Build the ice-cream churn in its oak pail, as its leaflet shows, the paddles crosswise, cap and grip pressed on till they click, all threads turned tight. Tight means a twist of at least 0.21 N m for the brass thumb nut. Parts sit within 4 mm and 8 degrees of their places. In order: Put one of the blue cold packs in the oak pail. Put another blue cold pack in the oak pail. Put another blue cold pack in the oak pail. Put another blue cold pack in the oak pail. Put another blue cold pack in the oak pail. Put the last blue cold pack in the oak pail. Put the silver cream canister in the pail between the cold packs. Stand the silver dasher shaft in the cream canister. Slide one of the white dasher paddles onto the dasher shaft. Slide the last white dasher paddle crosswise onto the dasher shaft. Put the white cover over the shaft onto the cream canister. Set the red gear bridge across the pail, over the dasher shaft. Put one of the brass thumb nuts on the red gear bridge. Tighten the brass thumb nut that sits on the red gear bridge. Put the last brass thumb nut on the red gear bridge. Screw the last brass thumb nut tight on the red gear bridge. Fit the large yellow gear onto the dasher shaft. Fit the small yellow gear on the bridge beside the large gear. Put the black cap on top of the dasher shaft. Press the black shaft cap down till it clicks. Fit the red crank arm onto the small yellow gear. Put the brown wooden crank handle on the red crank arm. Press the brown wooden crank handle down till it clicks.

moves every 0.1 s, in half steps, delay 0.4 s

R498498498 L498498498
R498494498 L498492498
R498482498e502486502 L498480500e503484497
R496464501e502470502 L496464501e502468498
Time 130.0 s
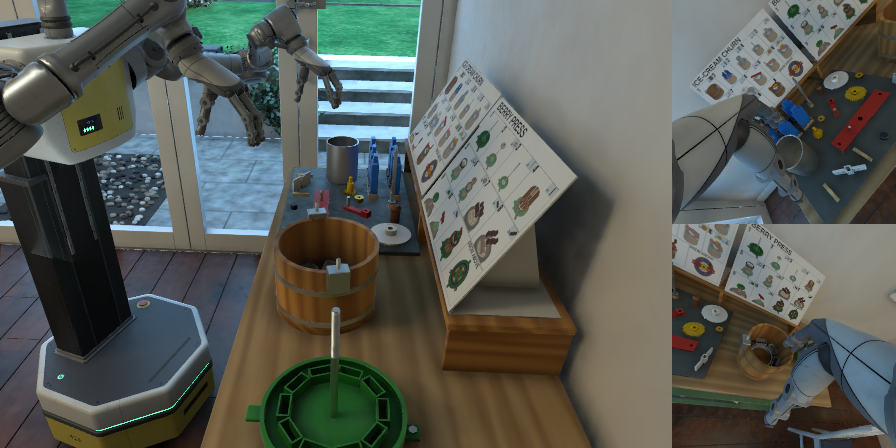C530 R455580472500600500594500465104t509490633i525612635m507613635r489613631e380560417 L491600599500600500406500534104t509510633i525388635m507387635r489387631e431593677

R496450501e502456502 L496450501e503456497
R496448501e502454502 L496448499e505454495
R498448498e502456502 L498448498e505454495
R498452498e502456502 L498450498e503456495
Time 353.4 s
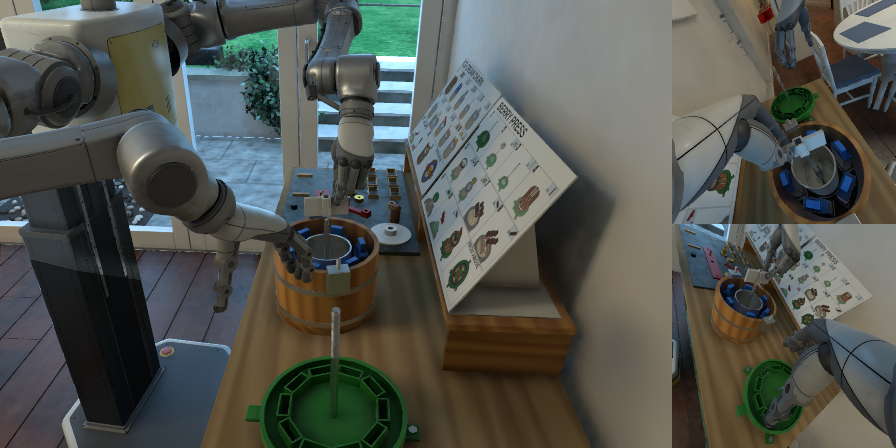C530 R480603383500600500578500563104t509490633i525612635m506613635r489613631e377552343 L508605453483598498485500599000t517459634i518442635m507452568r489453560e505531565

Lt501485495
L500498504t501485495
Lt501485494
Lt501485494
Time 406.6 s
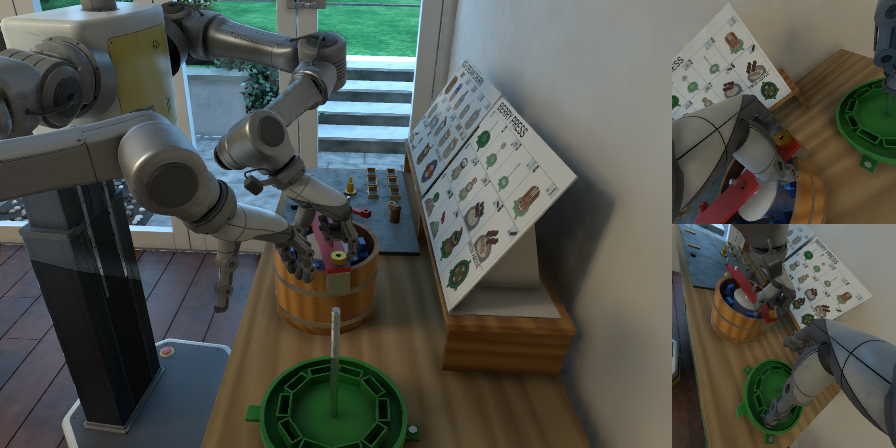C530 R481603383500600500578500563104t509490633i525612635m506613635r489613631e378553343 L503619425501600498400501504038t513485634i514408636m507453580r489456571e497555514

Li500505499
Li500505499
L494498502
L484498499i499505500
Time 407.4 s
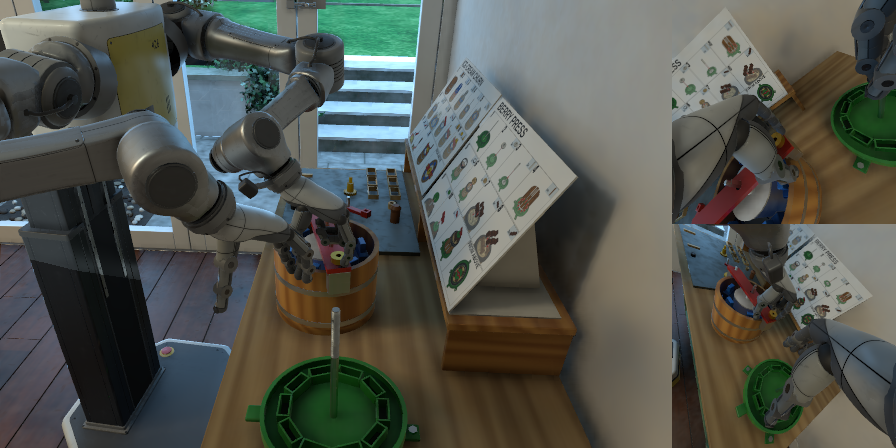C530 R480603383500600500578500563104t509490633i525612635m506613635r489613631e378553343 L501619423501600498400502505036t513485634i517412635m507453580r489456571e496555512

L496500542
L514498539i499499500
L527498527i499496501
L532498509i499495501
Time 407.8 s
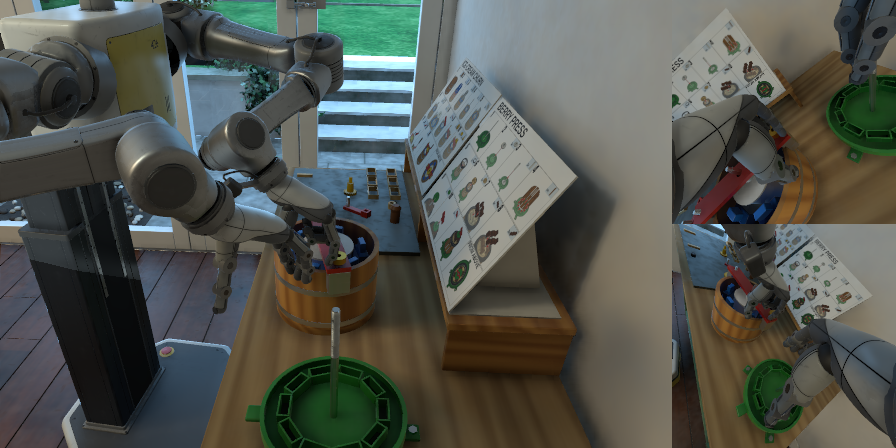C530 R480603382500600500578500563104t509490633i525612635m506613635r489613631e377552343 L495619424502600498400502506033t513485634i517418635m507453580r489456571e496555511

L530498495i499492501
L523498481i500491500
L513498469i501492500
L500496462i502495500
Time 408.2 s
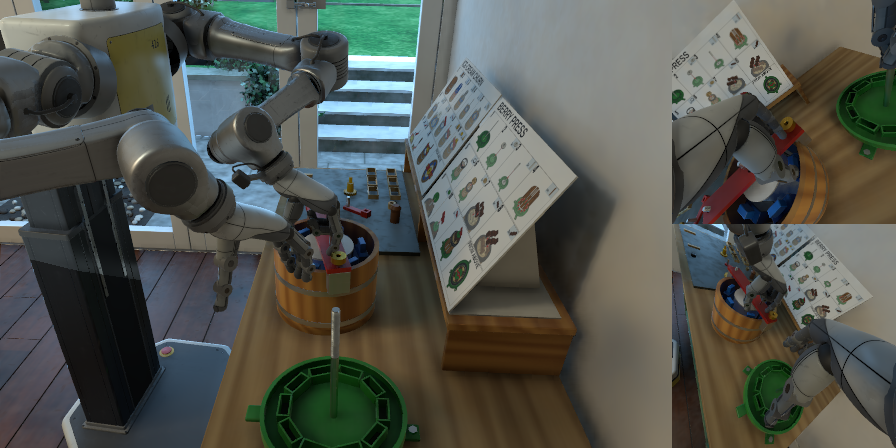C530 R480603383500600500578500563104t509490633i525612635m506613635r489613631e378553343 L499619431502600498400502505031t513485634i516422635m507453580r489456571e499555517

L485496463i502500500
L473496477i502503500
L468498491i501504500e491498482
L468498509i501506500
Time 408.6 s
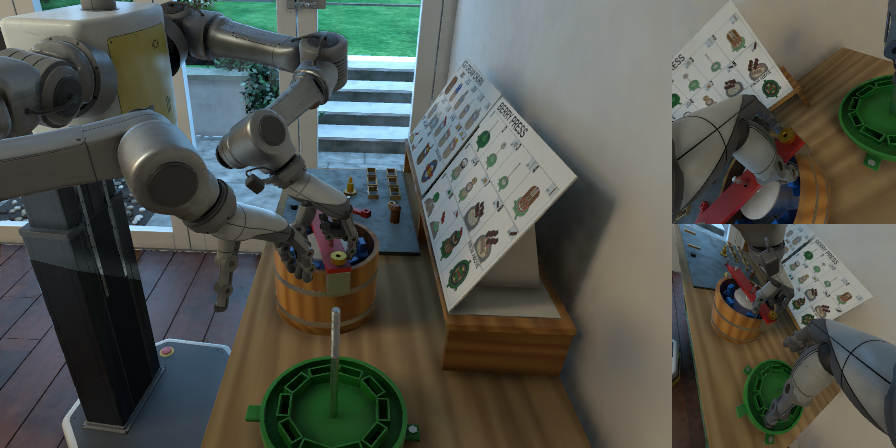C530 R481603383500600500578500563104t509490633i525612635m506613635r489613631e378553343 L503619427501600498400501504037t513485634i514410635m507453580r489456571e498555516

L471498523i500506500
L481500535i499507500
L494500544i497507499
L514500541i497501499
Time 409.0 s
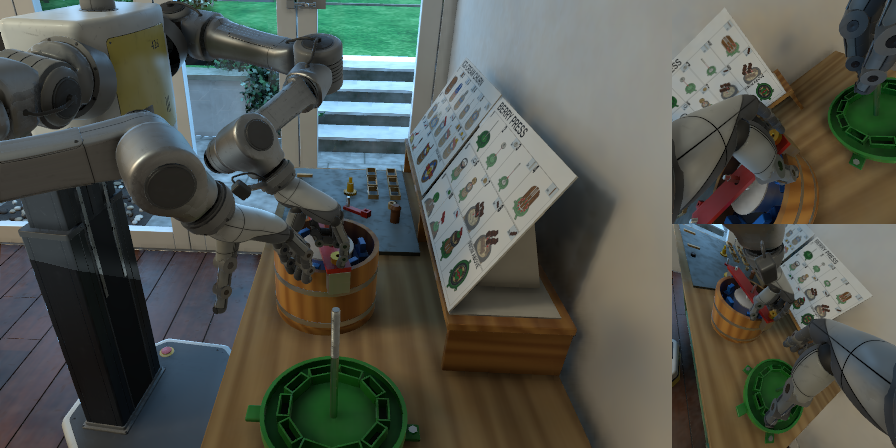C530 R480603382500600500578500563104t509490633i525612635m506613635r489613631e377553343 L498619422502600498400502505038t513485634i517409636m507453580r489456571e496555511

L529500531i497497500
L534500513i498494501
L532500497i498492501
L525498479i499491501e495492486
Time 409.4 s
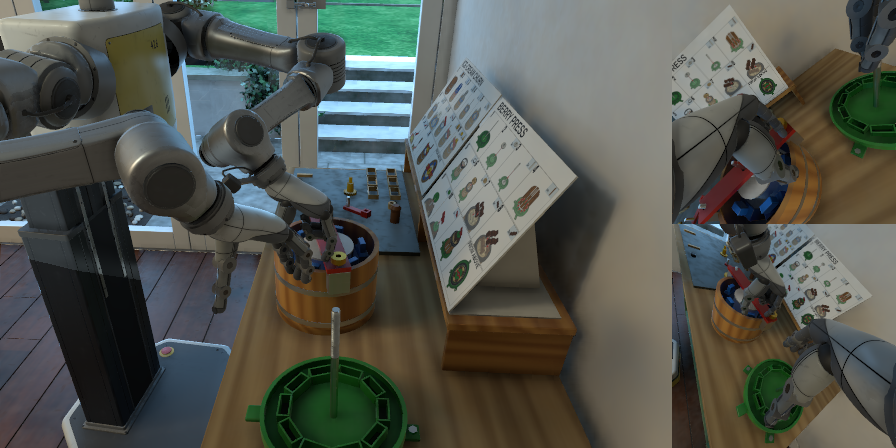C530 R480603382500600500578500563104t509490633i525612635m506613635r489613631e378553343 L495619427502600497400502506033t513485634i518419635m507453580r489456571e497555514

L517496471i500492500
L511492476
L510488490i502500500
L506478500i502502500
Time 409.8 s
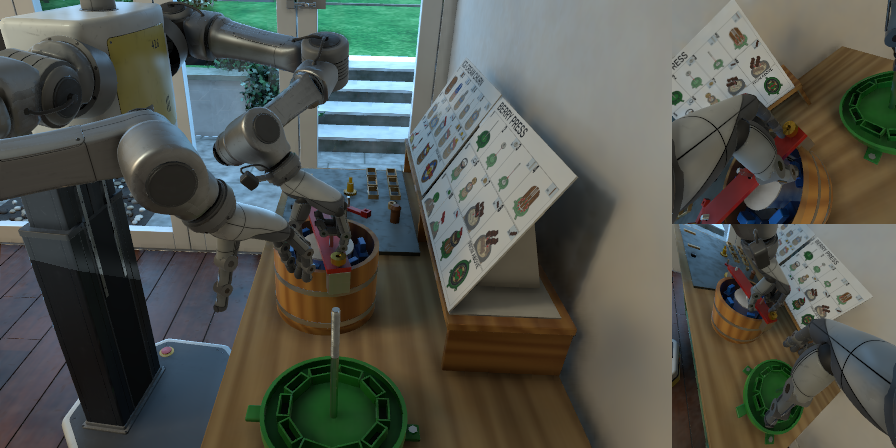C530 R480603383500600500578500563104t509490633i525612635m506613635r489613631e378553343 L502619430501600498400502505033t513485634i515417635m507453580r489456571e499555518

L504468504i501503500
L512472504
L524484501
L520494499i500501500
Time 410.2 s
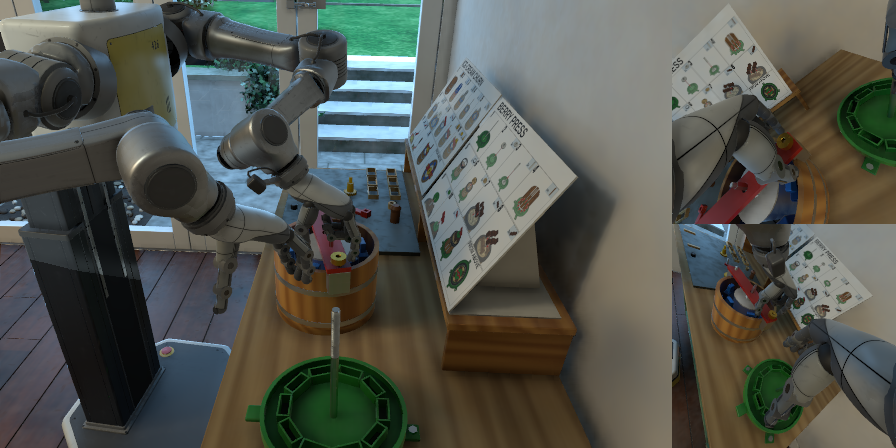C530 R480603382500600500578500563104t509490633i525612635m506613635r489613631e378553343 L505618426501600498400501505037t513485634i515411635m507453580r489456571e498554515

hold
hold
L498496504
hold
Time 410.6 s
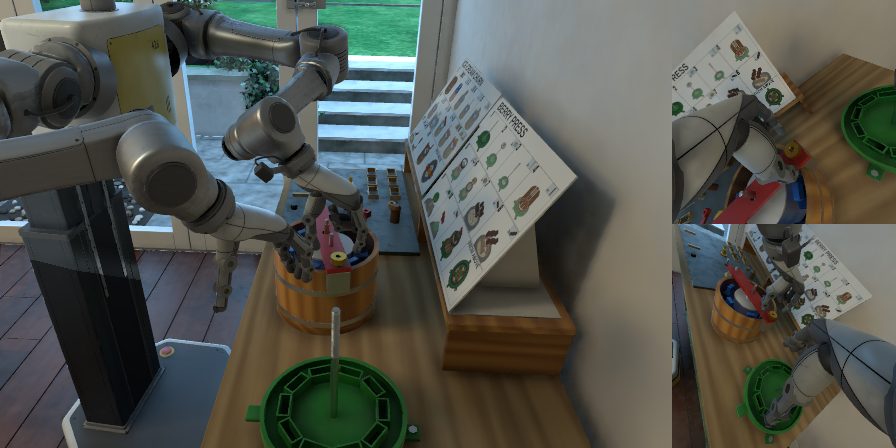C530 R480603383500600500578500563104t509490633i525612635m506613635r489613631e378553343 L508614426501600498400501505035t513485634i516413635m507453580r489456571e499551516

hold
L498510502502490502500t500499500i500503500
L498522502504482502500t501495500i500505500
L498526502504486502500t501496500i500505500
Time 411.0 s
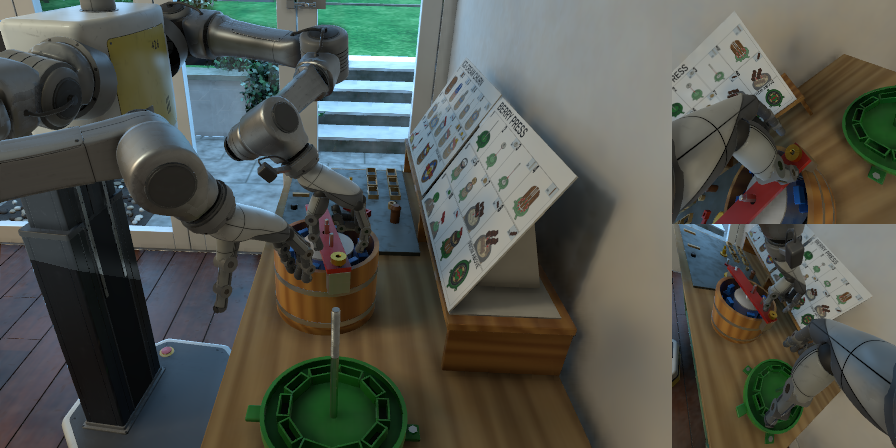C530 R480603383500600500578500563104t509490633i525612635m506613635r489613631e378553343 L508614426501600498400502505035t513485634i516414635m507453580r489456571e499551516

L498522502i500505500
L498512502t501497500i500504500
hold
L498498504t500500499i499500500
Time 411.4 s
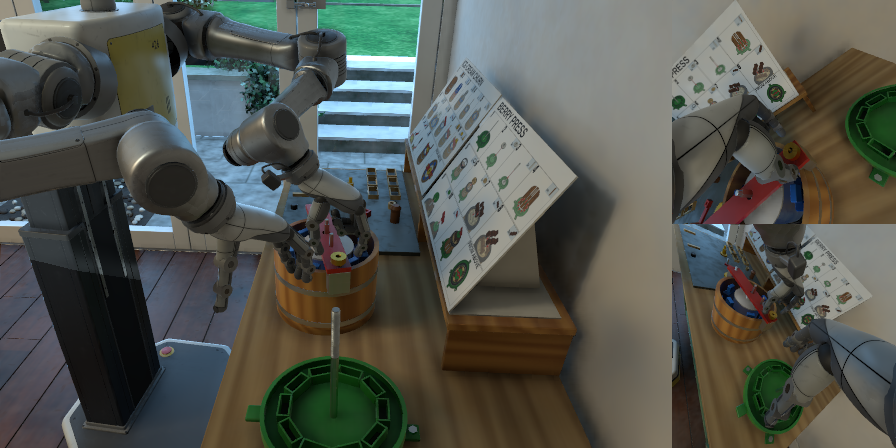C530 R480603383500600500578500563104t509490633i525612635m506613635r489613631e378553343 L508617426500600500400500497031t513482634i516417635m507453580r489456571e498553514

Lt500496499i500505499
Lt500499500i500501500
L498498502t500496500i500504500
Lt500497501i500503501
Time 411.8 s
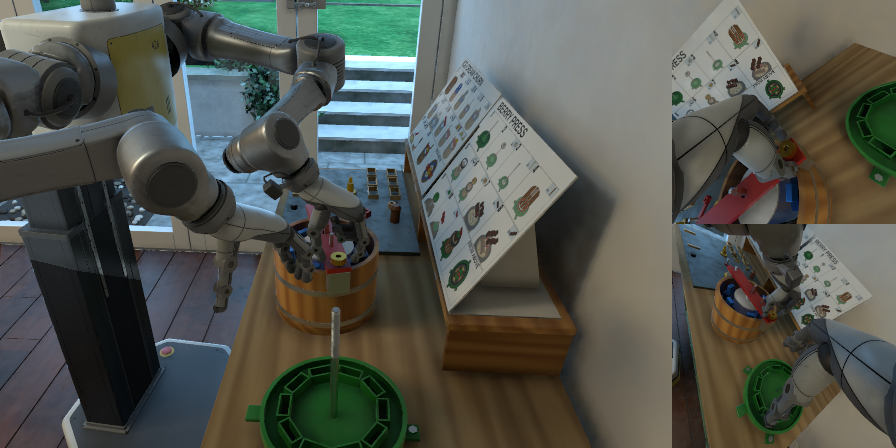C530 R480603383500600500578500563104t509490633i525612635m506613635r489613631e378553343 L509619426500600500400500496025t514479634i516422635m507453580r489456571e497555513

Lt501496500i500504500
Lt501496500i500505500
Lt501495500i500506500
hold
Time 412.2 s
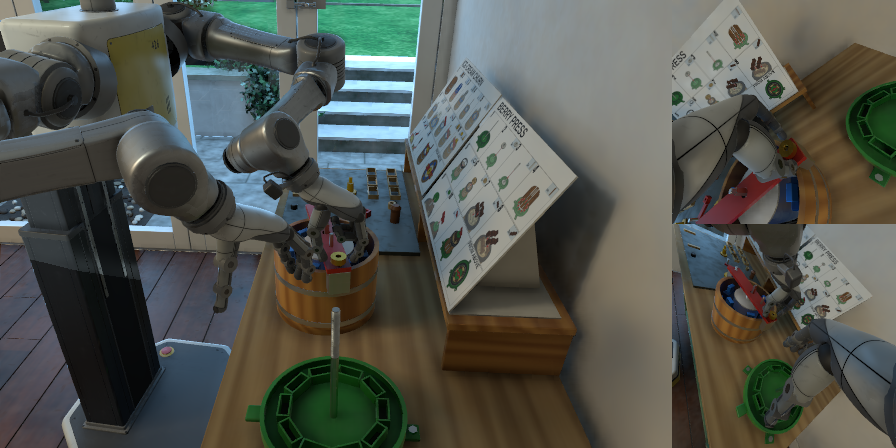C530 R480603383500600500578500563104t509490633i525612635m506613635r489613631e378553343 L509619426500600500400500496022t514476634i516424635m507453580r489456571e497555513

Lt500496500i500506500
Lt500499500i500501499
Lt500494499i501508498m500500499r500500499
Lt501487496i502515495m500500497r500500497
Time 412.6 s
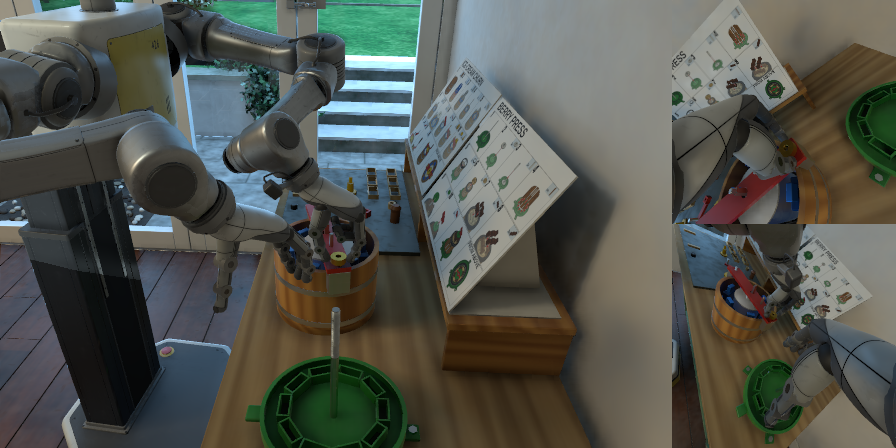C530 R480603383500600500578500563104t509490633i525612635m506613635r489613631e378553343 L509619426500600500400500496014t515471634i516430636m507453580r489456571e497555513

Lt501482495i503520494
Lt501482495m500500496r500500497
Lt501482495m500500497r500500497
Lt501482495m500500497r500500497
Lt501482495m500500497r500499497
L498498502500506500500t501482495m500500497r500499497e500490498
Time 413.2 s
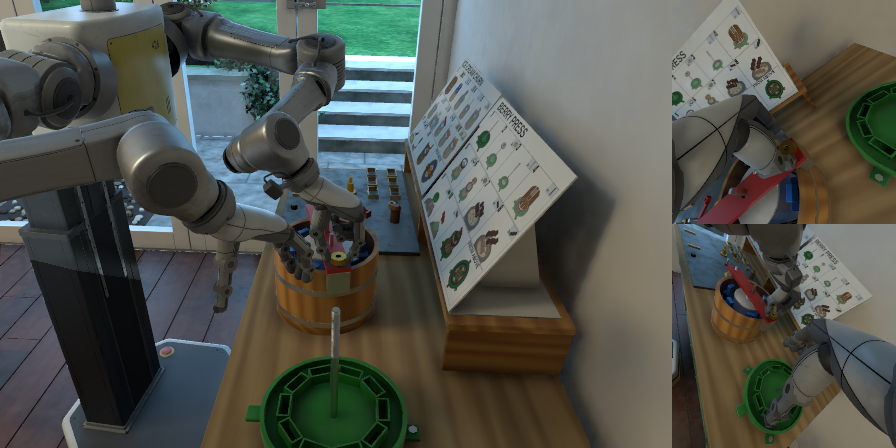C530 R480603383500600500578500563104t509490633i525612635m506613635r489613631e378553343 L509619426500600500400500496010t515469634i516432635m507453578r489456569e497555513

L498498502500540500500t501482494m500500497r500499497
L498498502500576500500t501482494m500500497r500499497
L498498504498596500500t501482494m500500497e531486579
L498498504498600502500t501482495i503519493m500500497r500499498
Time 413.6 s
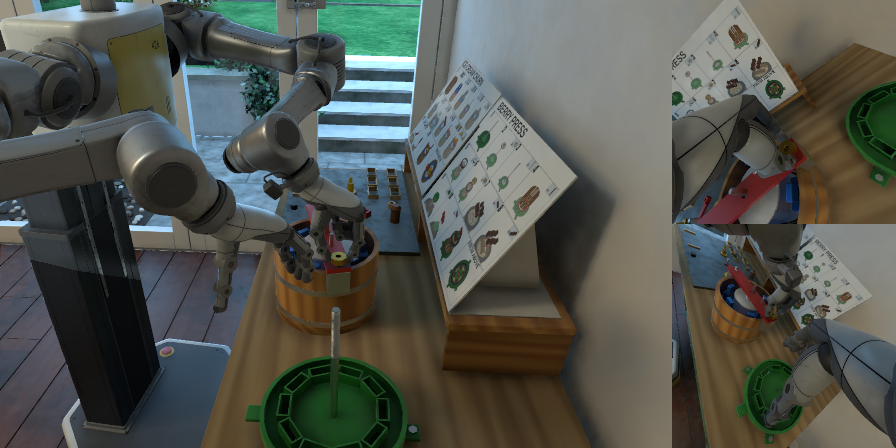C530 R480603383500600500578500563104t509490633i525612635m506613635r489613631e378553343 L509619426500600500400500496010t515469634i516433636m507453574r489456565e497555513

L498498504500602502500t501483495m500499498r500499498e521482569
L498498504500602502500t501483495r500499499
L498498504498602502500t501483495e509456538
L498498504498600502500t501483495
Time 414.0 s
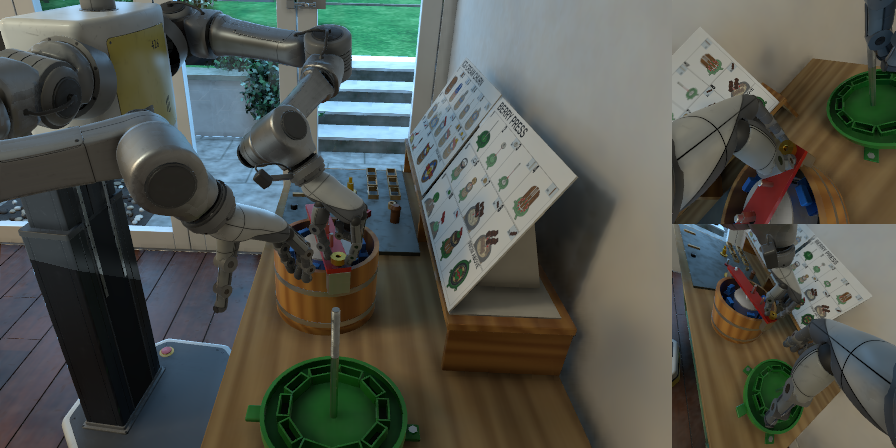C530 R480603383500600500578500563104t509490633i525612635m506613635r489613631e378553343 L509619426501600501409500540010t515469634i516432636m507453570r489455562e501551524

L500498504498586502500t501483495
L502496504498570502500t501483495e491456476
L502496502500566500500t501483495e497518484
L500496502500572500500t501483495
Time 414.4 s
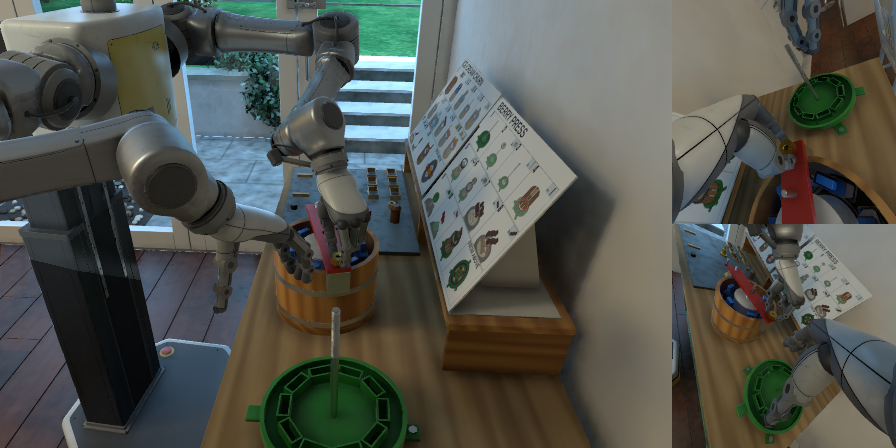C530 R480603383500600500578500563104t509490633i525612635m506613635r489613631e377553343 L508619426500600501459499591010t515468634i516432635m507452568r489454560e505545535

L500496504500582502500t501483495e495618476
L500496504500566502500t501483495
L500498504500532502500t501483495i503518494
Lt500492498i501509497
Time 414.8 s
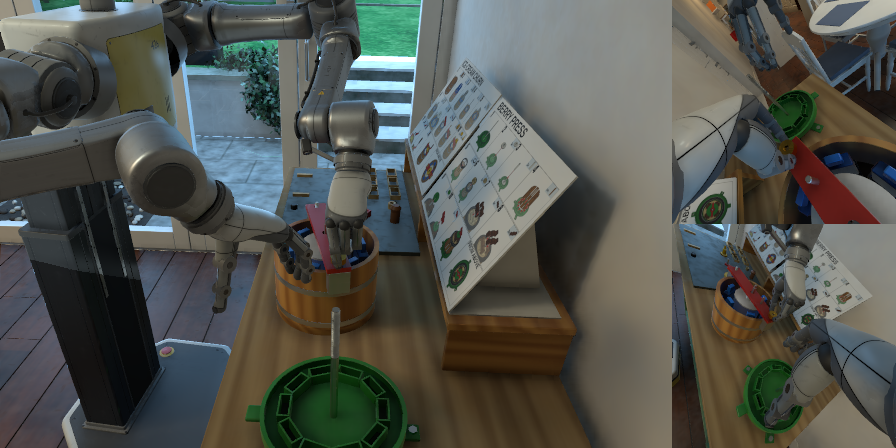C530 R480603382500600500578500563104t509490633i525612635m506613635r489613631e377553343 L508619426501600500514500599011t515469634i516432635m507452568r489454560e504538533

L500496504t500501500i500501500
Li500499500
Lt500501500
Lt500501500
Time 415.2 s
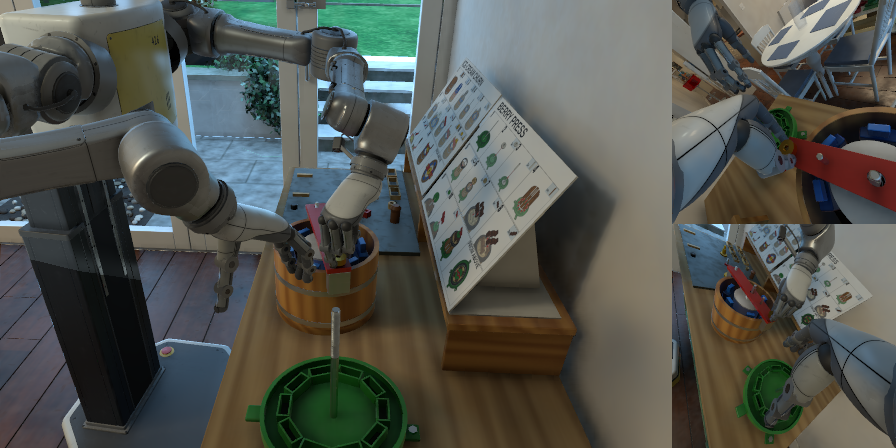C530 R481603383500600500578500563104t509490633i525612635m506613635r489613631e378552343 L508619426500600499554501584010t515468634i516432635m507452568r489454560e503553530

Lt500502500i500500499
Lt499505500i500495499m500500501r500501501
Lt499509500i500490499m500500502r500502505
Lt499507500i500490500m499500506r500501506
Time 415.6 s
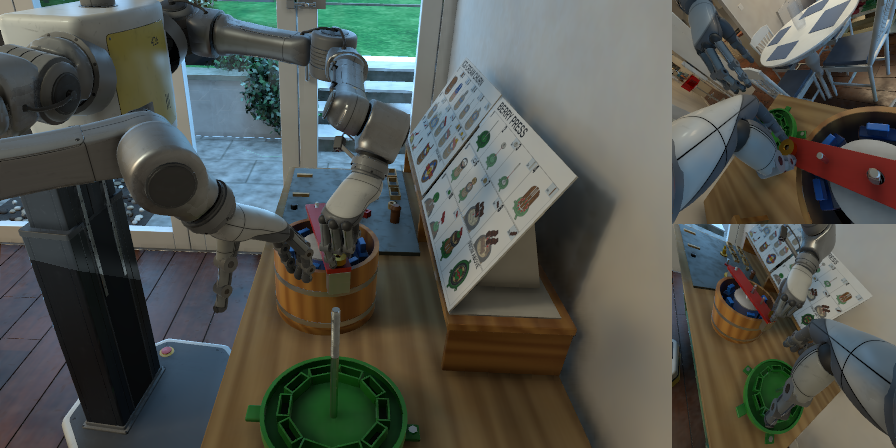C530 R480603383500600500578500563104t509490633i525612635m506613635r489613631e378552343 L509619426500600500554500584013t515470634i516429636m507452568r489454560e503553529

Li500495500m499500506r500501506
Lt500501500m499500507r500501506
Lm500501506
Lm500501505r500501503
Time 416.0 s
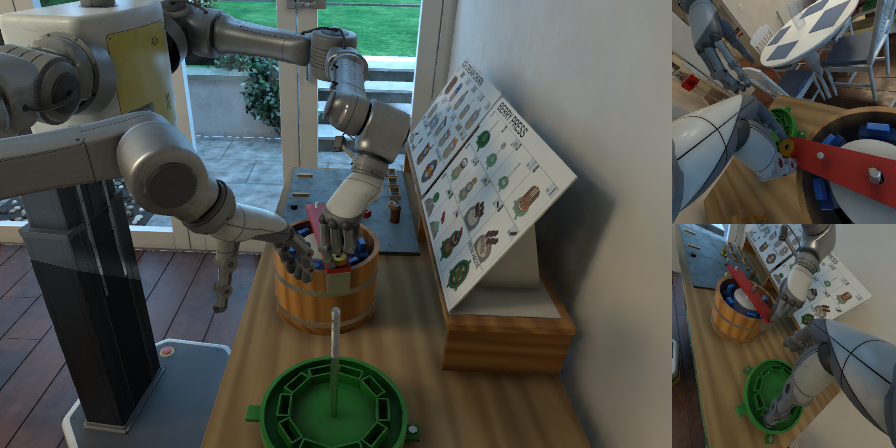C530 R480603383500600500578500563104t509490633i525612635m506613635r489613631e377552343 L509619426500600500554500584023t514476634i516423635m507452570r489455563e503553529

Lm500500502
Lm500500501r500500501
hold
L498498502500480500500m500500501
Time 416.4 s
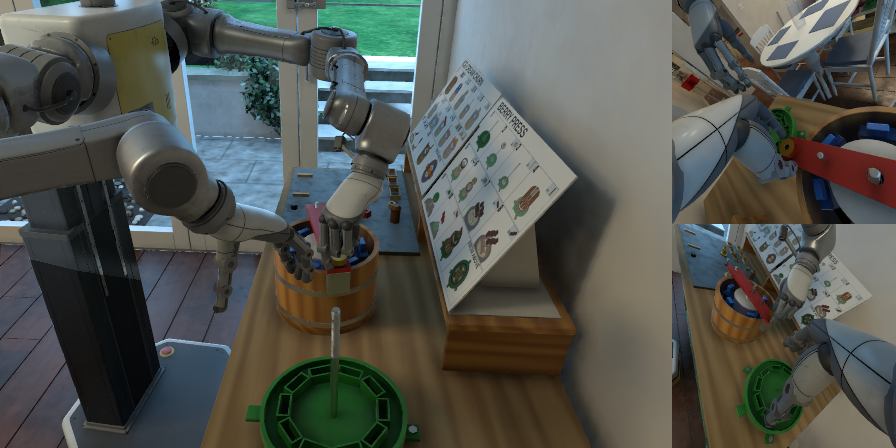C530 R480603383500600500578500563104t509490633i525612635m506613635r489613631e377552343 L509619426500600500554500584026t514478634i516419635m507453578r489456570e503553529

L498498502500446500500e511460524
L500498504500426500500
L498496504498424500500e502416512
L496494504498430500500
L492498504500430500500
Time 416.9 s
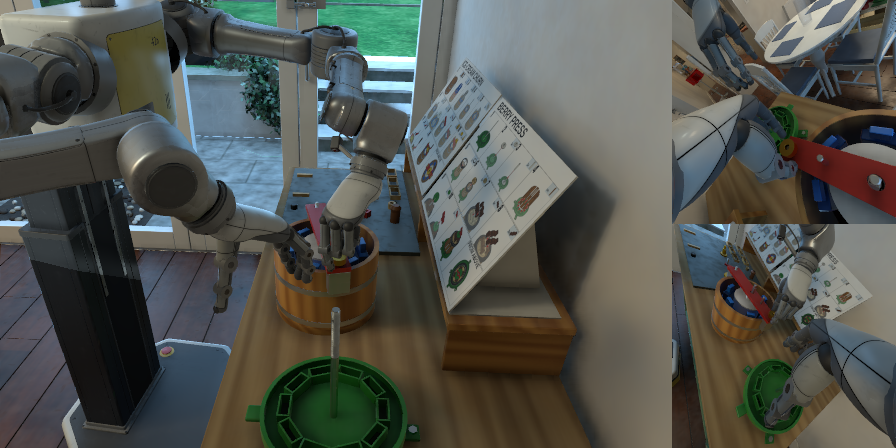C530 R480603383500600500578500563104t509490633i525612635m506613635r489613631e377552343 L509619426500600500545500589026t514478634i516419635m507453580r489456571e503553530

L494502504500418500500
L498500502498404500500
L500498500496398498500e495554470
L498498500498398498500
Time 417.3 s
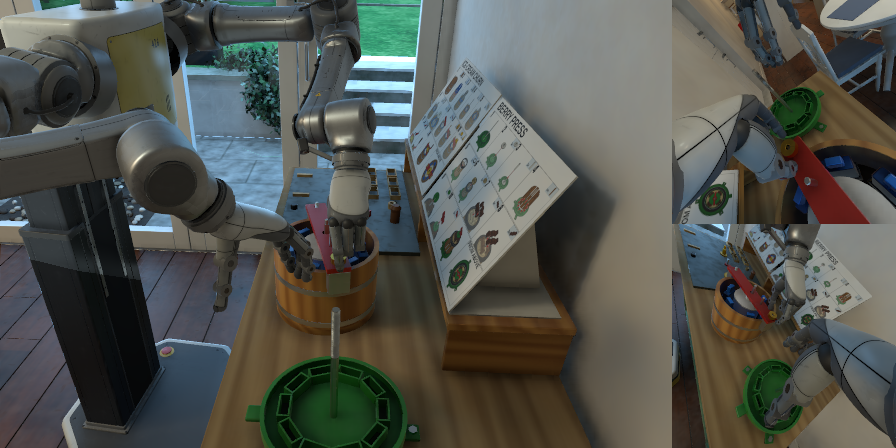C530 R480602383500600500578500563104t509490633i525612635m506613635r489613631e377552343 L509619426500600501494499600026t514478634i516419635m507453580r489456571e504538534

L496496500500398498500e481522425
Re502500500 L496498500502398498500
L498498502502400498500
L498496502502412498500
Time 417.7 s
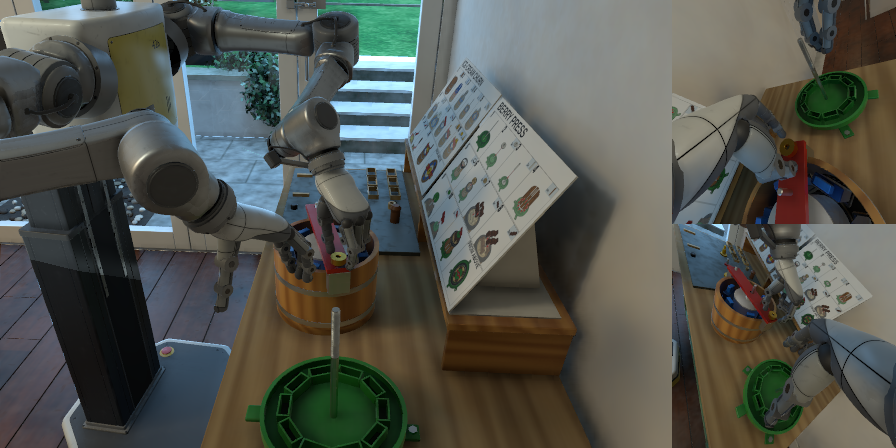C530 R481603383500600500578500563104t509490633i525612635m506613635r489613631e378552343 L509619426499600500433500574026t514478634i516419635m507453580r489456571e504547534

L496502504502448500500
L496498504502480500500
hold
L498498504
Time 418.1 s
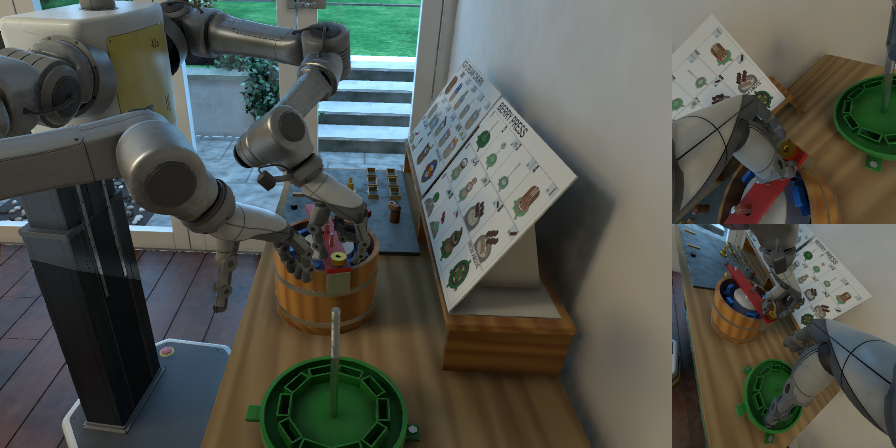C530 R480603382500600500578500563104t509490633i525612635m506613635r489613631e378552343 L509619426500600499401500511026t514478634i516419635m507453580r489456571e500551519

hold
hold
Li500499500
Lt501497500i500503500
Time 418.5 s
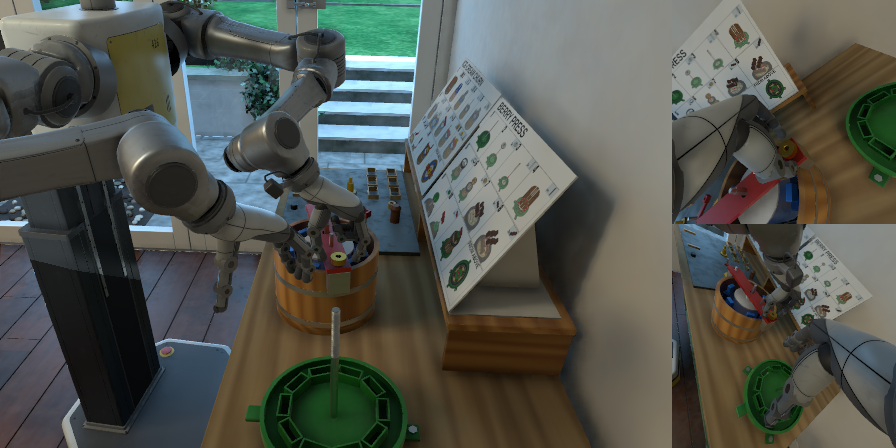C530 R480603383500600500578500563104t509490633i525612635m506613635r489613631e378552343 L509619426500600499400500496026t514478634i516419635m507453580r489456571e497553513

Lt501496500
hold
Lt501497500i500503500
Lt501497500i500503500
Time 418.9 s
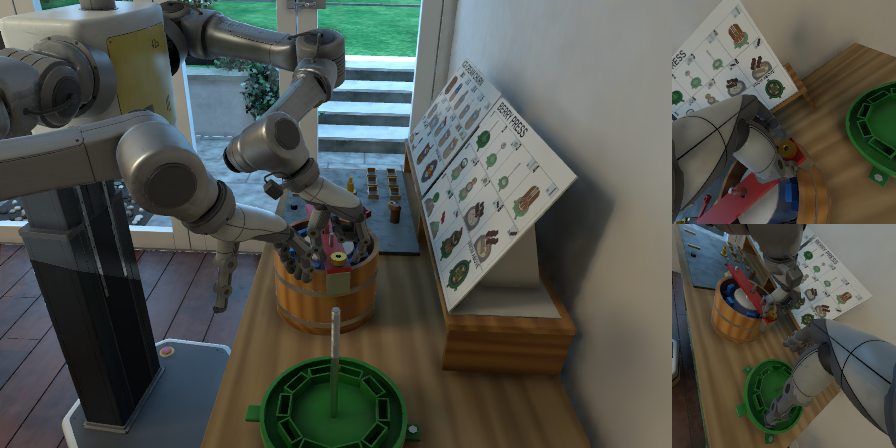C530 R480603383500600500578500563104t509490633i525612635m506613635r489613631e378552343 L509619426500600500400500496026t514478634i516419635m507453580r489456571e497553513

hold
Lt501497500i500503500
Lt500497500i499503500
hold
Lt501497500i500503500
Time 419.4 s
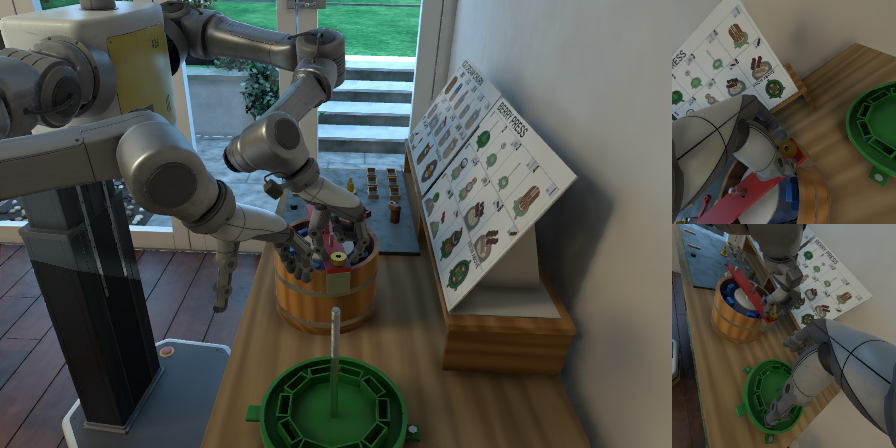C530 R480603383500600500578500563104t509490633i525612635m506613635r489613631e378552343 L509619426500600500400500496020t515474634i517423635m507453580r489456571e497553513

Lt500502500i500504500
hold
Li500504500
Li500504500
Li500504500
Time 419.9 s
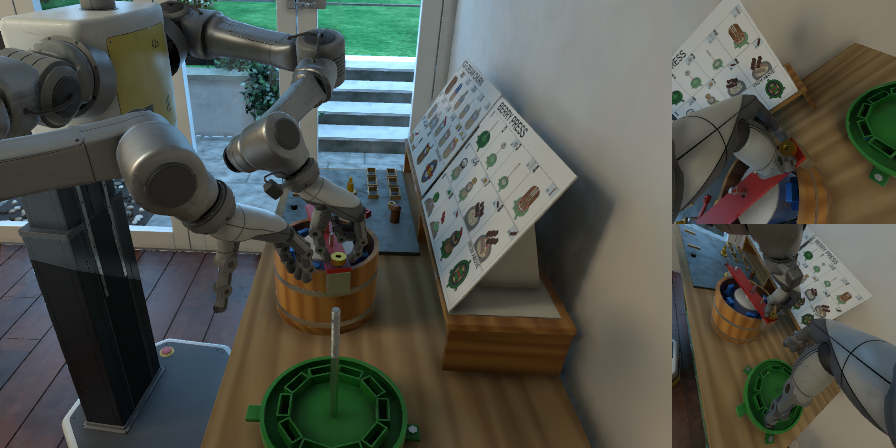C530 R480603383500600500578500563104t509490633i525612635m506613635r489613631e378552343 L508619426500600500400500496015t515471634i516426635m507453580r489456571e497553513

Lt500498500i500501500
Lt501493499i501506498m500500498r500500499
Lt501487497i502512496m500500496r500500497
Lt501485496i502514495
Lt501485496i502515495m500500497r500500497
Lt501485496m500500497r500500497
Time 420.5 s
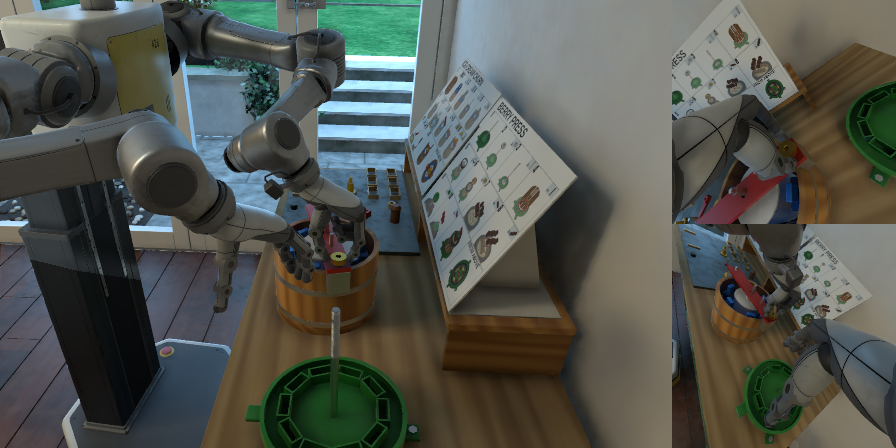C530 R480603383500600500578500563104t509490633i525612635m506613635r489613631e378552343 L509619426500600500400500496015t515472634i516431636m507453580r489456571e497553513

Lt501485496i503515495m500500497r500500497
Lt501485496i503516495m500500497r500499497
Lt501484496m500500497r500499497
L498496502500502500500t501484496m500500497r500499497
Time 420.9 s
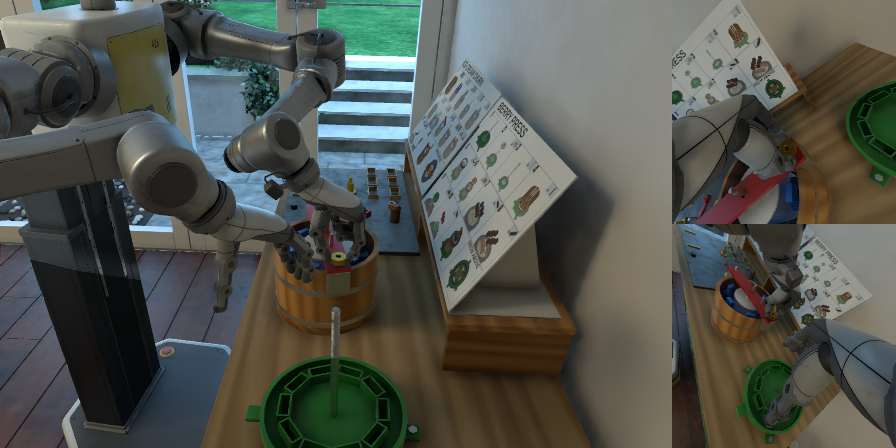C530 R480603383500600500578500563104t509490633i525612635m506613635r489613631e378552343 L509619426500600500400500496011t515469633i517432635m507453576r489456568e497553513

L498498502500530500500t501484495i502517494m500500497r500499497
L498498502500568500500t501484495m500500497e524484555
L498498502500592500500t501484495m500499497r500499498
L498498504498600500500t501484495r500499499e529482575
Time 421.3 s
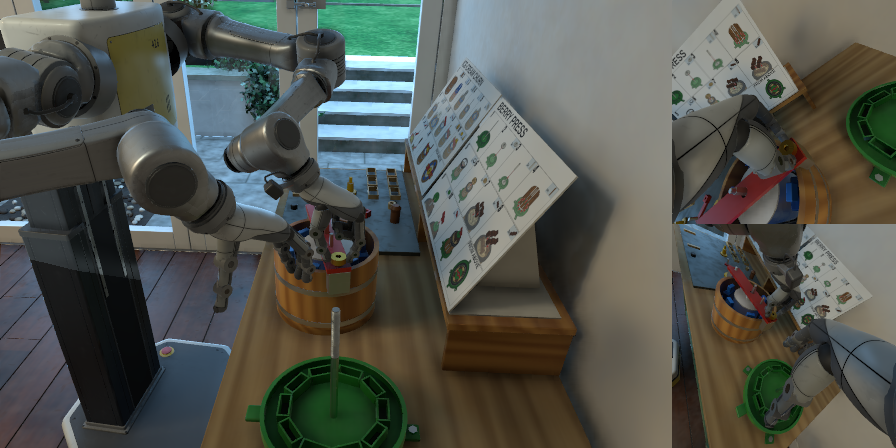C530 R480603383500600500578500563104t509490633i525612635m506613635r489613631e378552343 L509619426500600500400500496011t515469634i517432635m507453572r489455564e497553513

Re502502500 L498498504498602500500t501484495r500499499
L498496504498602502500t501484496
L498498504500602502500t501485496
L498498504500602502500t501485496
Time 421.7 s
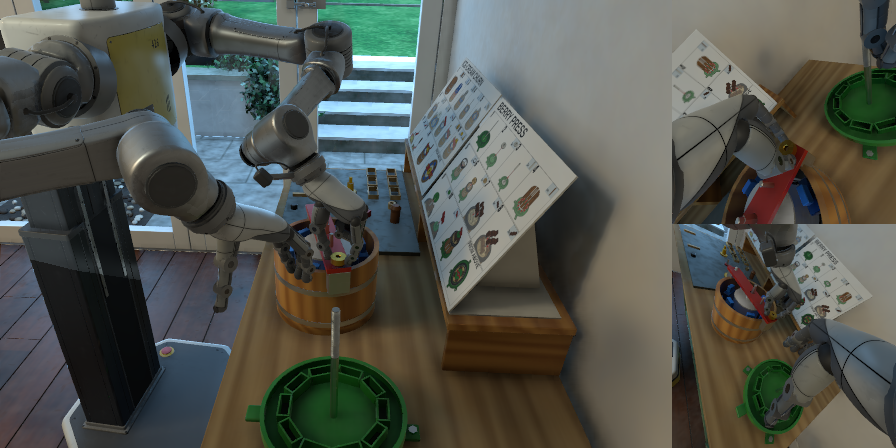C530 R480603383500600500578500563104t509490633i525612635m506613635r489613631e378552343 L508619426500600501410500543011t515469634i516432635m507452568r489454561e501550522

L498498504498592502500t501485496e494432490
L500496504498574502500t500485496
L502496502498564500500t500485496e497500482
L498498500500568500500t500485495e504584494
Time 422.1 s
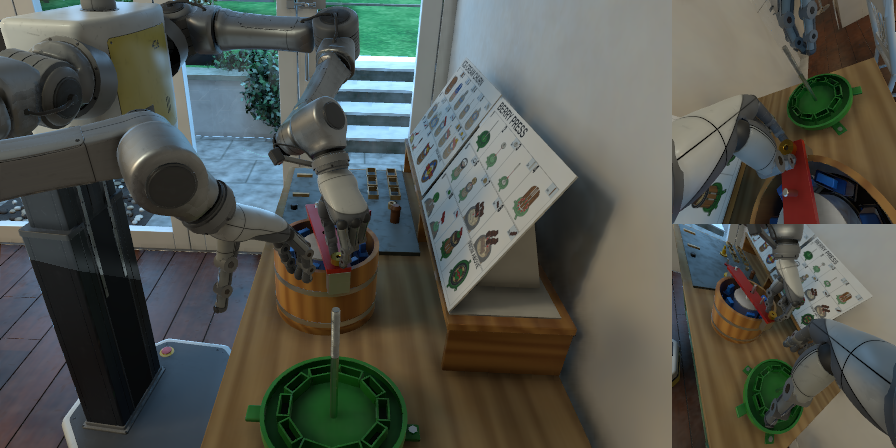C530 R480603383500600500578500563104t509490633i525612635m506613635r489613631e377552343 L508619426500600501462499593011t516468633i516431635m507452568r489453560e505545534

L496498504500580502500t500485495i503518494
L492496506500578504500t500485495
L490496506500548502500t500487496
L490496506502518502500t500492498i502512497
